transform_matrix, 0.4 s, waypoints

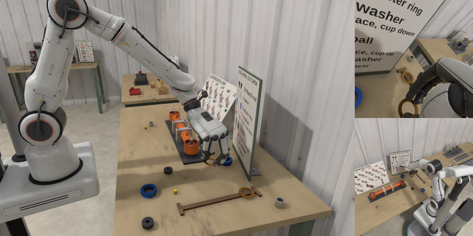R 590 -170 97, -1 -1 -100, 33 -94 1, 27, tips 21 42 176, 33 88 177, 8 92 178, -14 60 79, -32 60 73. Base. Camera 201 -772 549, 36 85 -38, 92 -40 -3
matrix: 0.942 0.334 -0.008 0.590 0.334 -0.942 -0.013 -0.170 -0.012 0.009 -1.000 0.097; gripper: 0.027; thumb: 0.021 0.042 0.176; index: 0.033 0.088 0.177; middle: 0.008 0.092 0.178; ring: -0.014 0.060 0.079; little: -0.032 0.060 0.073
base: 0.000 0.000 0.000

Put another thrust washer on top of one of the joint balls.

matrix: 0.740 0.673 -0.007 0.592 0.673 -0.740 -0.003 -0.038 -0.007 -0.003 -1.000 0.132; gripper: 0.012; thumb: 0.023 0.055 0.172; index: 0.032 0.084 0.176; middle: 0.008 0.085 0.175; ring: -0.014 0.061 0.079; little: -0.031 0.059 0.073
